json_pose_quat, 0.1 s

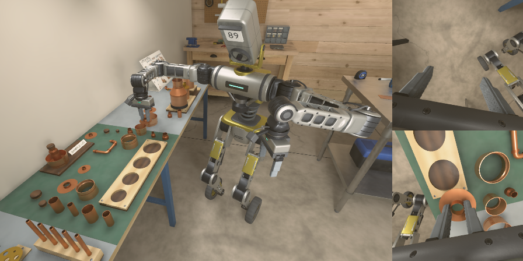R 380 -382 181, 0 0 -100, 33 -94 0, 24. L 400 278 241, 0 0 -100, -74 -67 0, 86. Base. Camera 936 381 720, -65 -50 -57, -60 80 -2
{"right": {"position": [0.380, -0.382, 0.181], "rotation": [0.002, 0.986, 0.166, 0.001], "gripper": 0.024}, "left": {"position": [0.400, 0.278, 0.241], "rotation": [0.002, 0.915, -0.404, -0.001], "gripper": 0.086}, "base": [0.000, 0.000, 0.000]}

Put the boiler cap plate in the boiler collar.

{"right": {"position": [0.379, -0.382, 0.182], "gripper": 0.009}, "left": {"rotation": [0.002, 0.915, -0.404, 0.000]}, "base": [-0.064, 0.002, -0.069]}
